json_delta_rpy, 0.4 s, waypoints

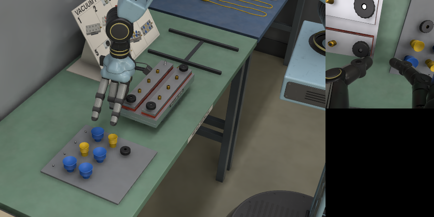R 665 236 104, 0 0 -100, -3 100 0, 34, tips 0 -27 175, 30 122 159, 0 30 178, -30 124 157. Base. Camera 105 1472 1144, 25 -75 -62, -93 -35 5

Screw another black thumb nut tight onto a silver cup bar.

{"arm": {"position": {"x": -21.8, "y": -38.9, "z": -1.7}, "rotation": {"roll": 0.1, "pitch": -0.1, "yaw": 0.1}, "grip": 0.27, "thumb": {"thumb_x": 0.0, "thumb_y": -7.4, "thumb_z": 1.8}, "index": {"index_x": 0.0, "index_y": 3.1, "index_z": -3.0}, "middle": {"middle_x": 0.0, "middle_y": 0.1, "middle_z": -0.1}, "ring": {"ring_x": 0.0, "ring_y": -0.4, "ring_z": 0.4}}}
